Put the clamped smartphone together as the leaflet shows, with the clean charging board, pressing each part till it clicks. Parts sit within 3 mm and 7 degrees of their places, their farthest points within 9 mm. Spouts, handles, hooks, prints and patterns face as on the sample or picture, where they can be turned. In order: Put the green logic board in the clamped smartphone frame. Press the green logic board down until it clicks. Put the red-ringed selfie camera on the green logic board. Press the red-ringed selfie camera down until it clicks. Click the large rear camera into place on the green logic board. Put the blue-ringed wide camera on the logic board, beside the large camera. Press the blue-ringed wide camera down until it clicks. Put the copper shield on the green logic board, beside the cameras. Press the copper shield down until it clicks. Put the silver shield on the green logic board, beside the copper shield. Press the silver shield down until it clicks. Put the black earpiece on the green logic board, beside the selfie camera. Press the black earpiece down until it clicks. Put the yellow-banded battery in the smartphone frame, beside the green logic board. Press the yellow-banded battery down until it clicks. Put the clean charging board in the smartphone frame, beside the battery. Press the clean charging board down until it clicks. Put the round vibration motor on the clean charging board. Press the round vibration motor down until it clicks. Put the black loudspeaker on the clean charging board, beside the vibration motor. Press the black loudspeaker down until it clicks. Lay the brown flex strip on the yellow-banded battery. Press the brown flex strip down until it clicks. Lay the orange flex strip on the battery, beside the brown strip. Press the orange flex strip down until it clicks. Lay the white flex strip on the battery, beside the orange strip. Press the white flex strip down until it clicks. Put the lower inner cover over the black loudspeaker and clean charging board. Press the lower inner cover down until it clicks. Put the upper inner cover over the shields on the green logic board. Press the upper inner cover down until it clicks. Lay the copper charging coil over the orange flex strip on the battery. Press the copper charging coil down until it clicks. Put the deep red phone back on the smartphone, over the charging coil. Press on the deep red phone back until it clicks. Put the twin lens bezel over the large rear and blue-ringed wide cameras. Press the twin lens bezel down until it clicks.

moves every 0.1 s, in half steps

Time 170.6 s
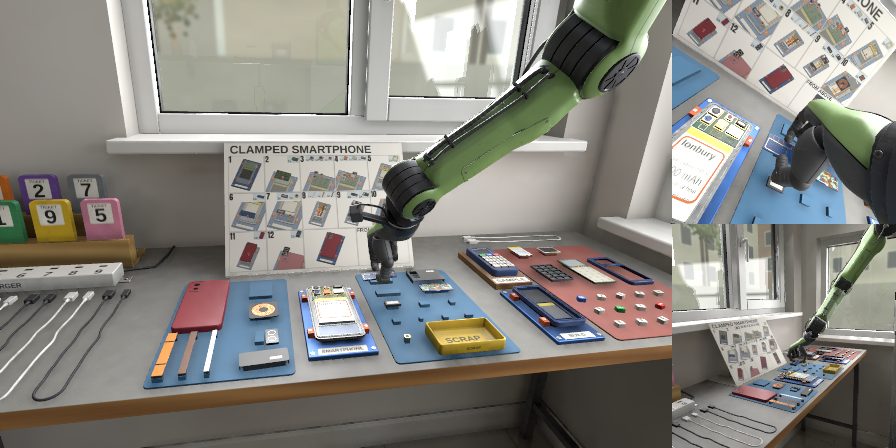C519 R523582419500600499489501599011t518528607i518564607m506545563r490543556e584487391

R469422445504500501500
R467422443506500499500
R467420443506500499500
R467418443504500501500
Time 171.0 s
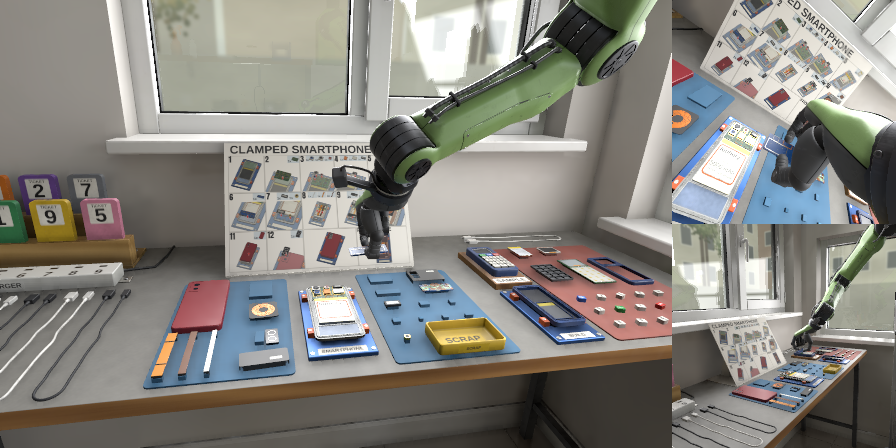C519 R516564407500600504489496599011t518528607i518564607m506545563r490543556e584483394

R469418445504500501500
R469418447504498501500
R470416450504498501500
R473418455504500501500
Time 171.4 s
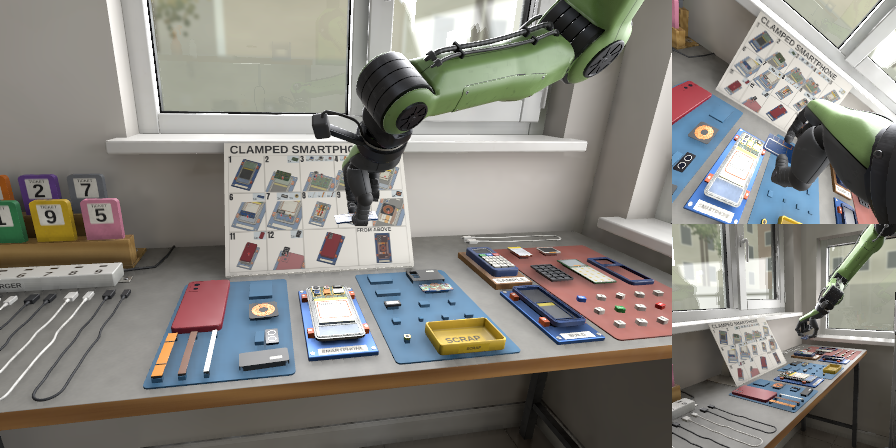C519 R510546396499600507488492599011t518528607i518564607m506545563r490543556e580483395

R477424461504500501500
R481436469503500500500
R485452476
R491470486501500498500
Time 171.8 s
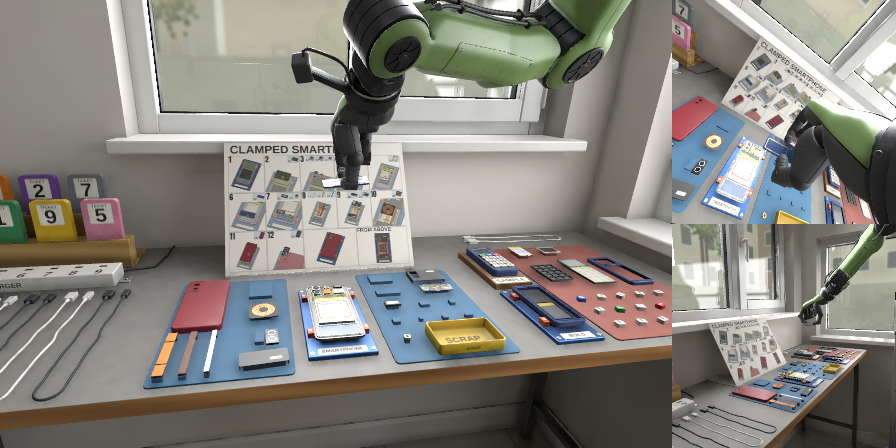C519 R506532389499600510488490599011t518528607i518564607m506545563r490543556e575485395

R496486495
hold
hold
R500502500
R500506500e500506500
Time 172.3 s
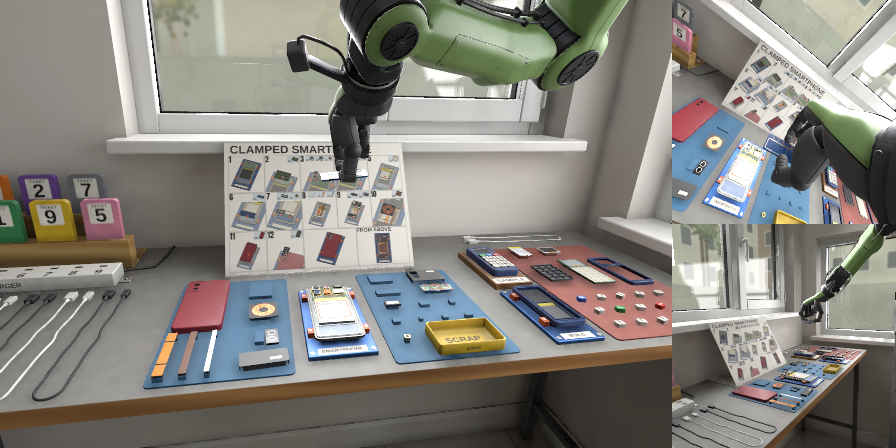C519 R505530389499599510488490599011t518528607i518564607m506545563r490543556e574485394

R500514500e500514500
R500522500e500524500
R500532500e500534500
R500540497e500540500
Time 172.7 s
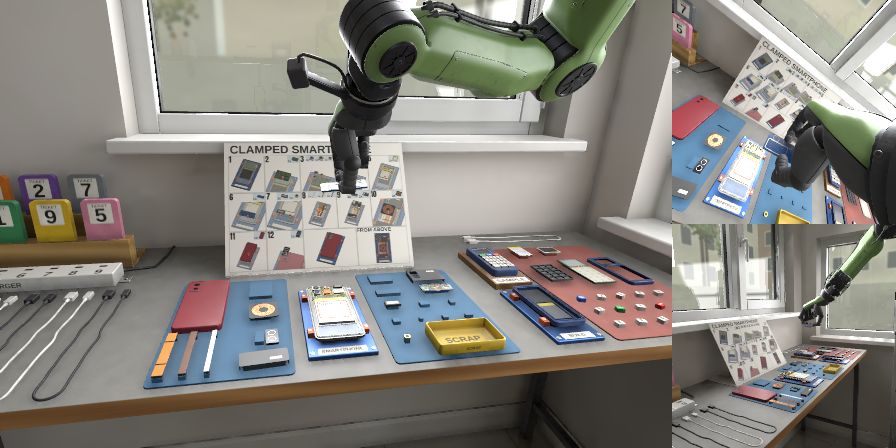C519 R505535389499599510488490599011t518528607i518564607m506545563r490543556e574490394

R500548497e501544498
R498552499e502546497
R500552500e501546498
R501548498e501544498
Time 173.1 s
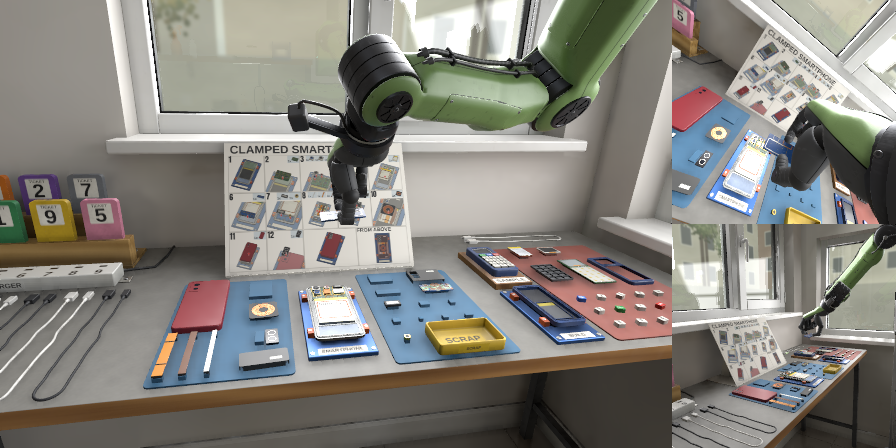C519 R505545389499600510488490599011t518528607i518564607m506545563r490543556e574500394

R501544498e500544500
R500546497e500544500
R498546499t500507496i501494498e500544500
R498546499e500544500
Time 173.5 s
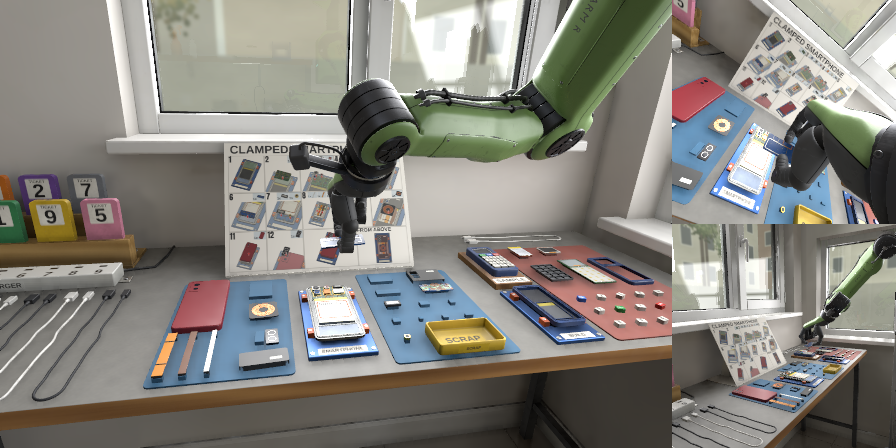C519 R505556389499600509488491599011t518528607i518564608m506545563r490543556e574510394

R498544499e500544500
R501544498e500544500
R501544498e500544500
R500544497e500544500
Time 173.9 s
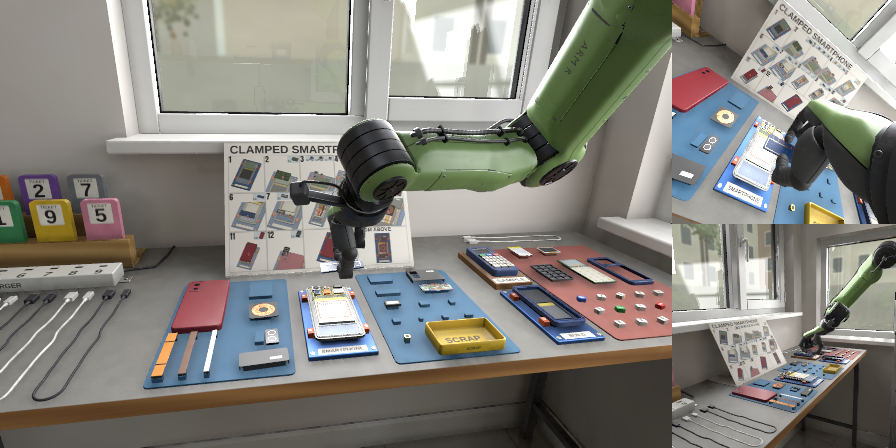C519 R505565389499600510488490599011t517529607i518564608m506545563r490543556e574520394

R498548499e501546498
R498546499e500544500
R501546498e500544500
R501546498e501544498
